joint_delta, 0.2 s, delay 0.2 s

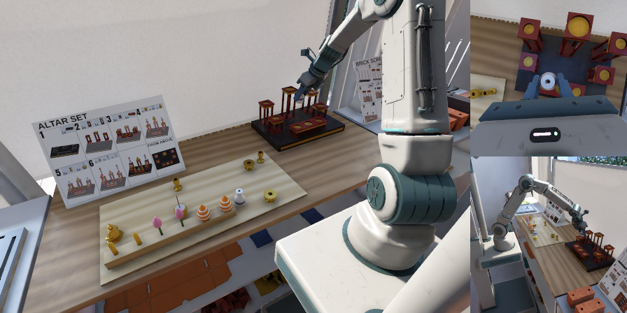R joints 27 28 3 97 29 35 -61, 635 -189 197, 47 12 -88, 26 -97 0, 35. Torso joints 435. Base. Camera -99 413 587, 74 -30 -60, -41 -91 -6

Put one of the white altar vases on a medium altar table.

R450594394296451564710497 B500500500
